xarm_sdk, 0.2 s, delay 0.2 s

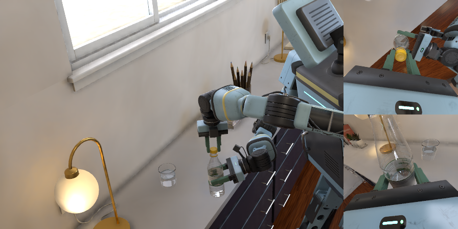R 471 -128 134, 95 -15 -28, -15 -99 1, 59. L 461 -128 272, 1 1 -100, -99 15 0, 30. Camera 777 1030 1079, -13 -87 -47, -97 20 -11
right.set_servo_cartesian([470.6, -128.3, 133.6, 177.4, -73.5, -6.4])
right.set_gripper_position(453)
left.set_servo_cartesian([460.9, -127.7, 271.9, -179.7, 0.5, -98.8])
left.set_gripper_position(233)

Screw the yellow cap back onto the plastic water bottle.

right.set_servo_cartesian([470.3, -128.6, 135.9, 177.2, -73.9, -6.2])
right.set_gripper_position(411)
left.set_servo_cartesian([459.7, -127.9, 284.5, -180.1, 0.4, -98.9])
left.set_gripper_position(124)
